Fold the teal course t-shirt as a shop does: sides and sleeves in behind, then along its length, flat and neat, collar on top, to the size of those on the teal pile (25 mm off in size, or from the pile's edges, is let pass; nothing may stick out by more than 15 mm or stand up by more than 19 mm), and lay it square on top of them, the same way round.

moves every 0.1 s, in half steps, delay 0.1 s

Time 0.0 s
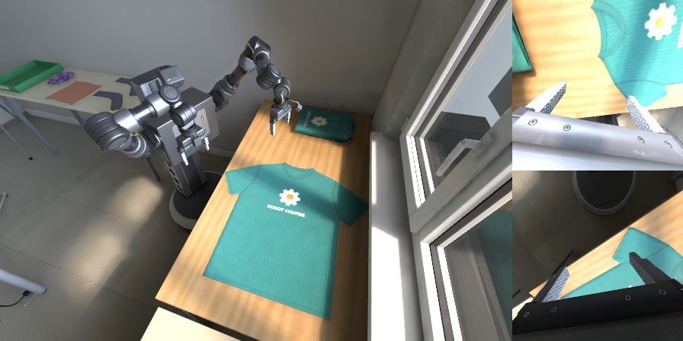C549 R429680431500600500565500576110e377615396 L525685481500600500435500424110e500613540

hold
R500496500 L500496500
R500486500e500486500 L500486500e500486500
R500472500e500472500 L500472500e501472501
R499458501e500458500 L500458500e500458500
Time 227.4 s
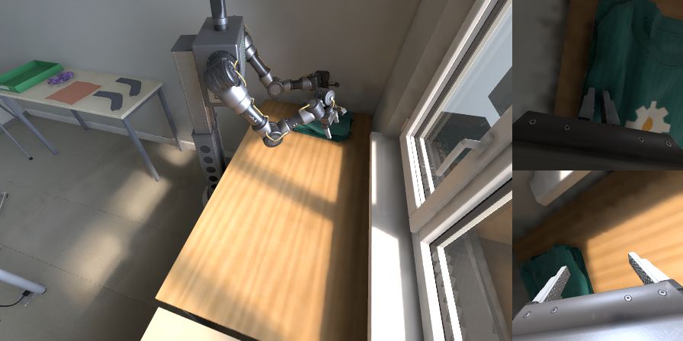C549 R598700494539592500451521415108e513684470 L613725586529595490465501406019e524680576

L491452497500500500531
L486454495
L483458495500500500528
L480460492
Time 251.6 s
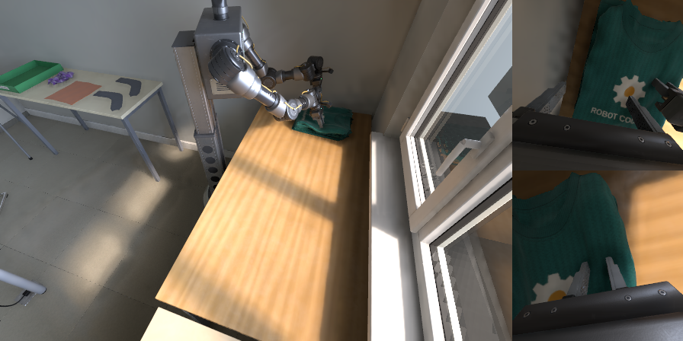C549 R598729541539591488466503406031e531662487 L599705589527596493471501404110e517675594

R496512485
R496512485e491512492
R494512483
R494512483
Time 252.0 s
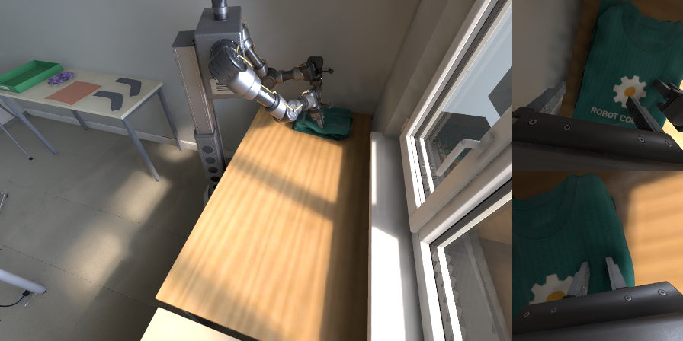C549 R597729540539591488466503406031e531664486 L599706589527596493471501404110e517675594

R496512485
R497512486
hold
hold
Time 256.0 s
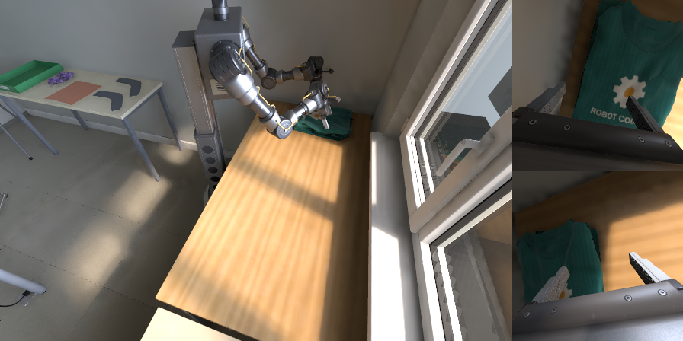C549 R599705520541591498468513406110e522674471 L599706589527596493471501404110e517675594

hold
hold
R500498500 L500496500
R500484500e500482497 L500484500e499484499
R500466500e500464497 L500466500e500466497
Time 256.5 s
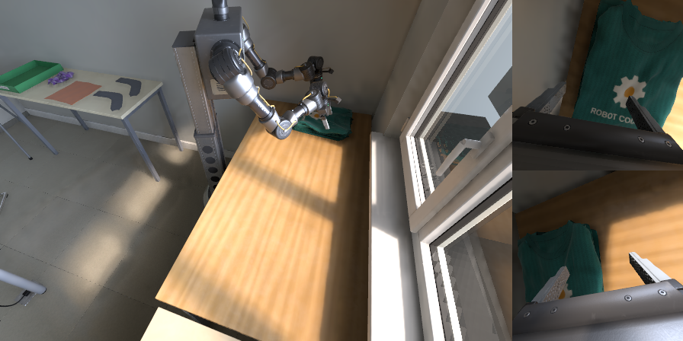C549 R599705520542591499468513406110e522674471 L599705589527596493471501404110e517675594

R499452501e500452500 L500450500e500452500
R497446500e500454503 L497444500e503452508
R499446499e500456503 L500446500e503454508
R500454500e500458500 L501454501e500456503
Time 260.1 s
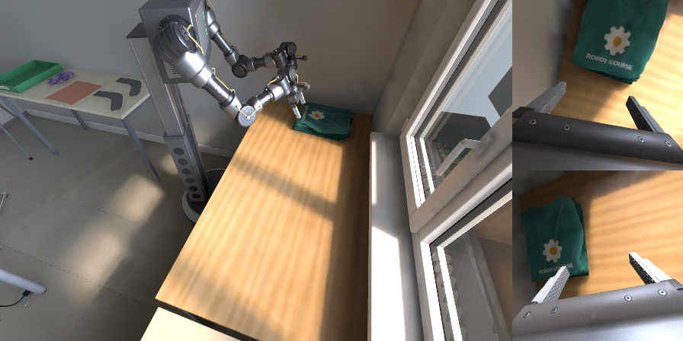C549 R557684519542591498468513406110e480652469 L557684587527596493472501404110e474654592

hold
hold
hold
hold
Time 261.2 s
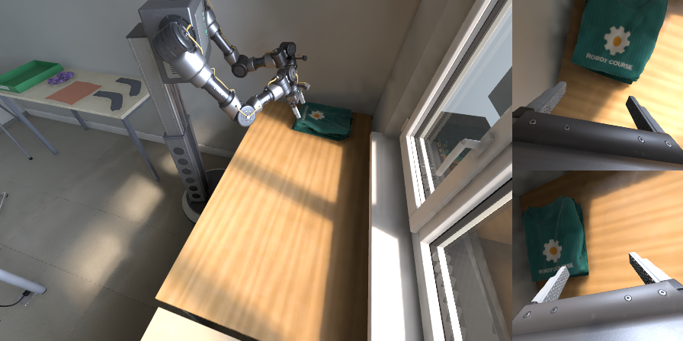C549 R557684519542591498468513406110e480652469 L557684587527596493472501404110e474654592

done
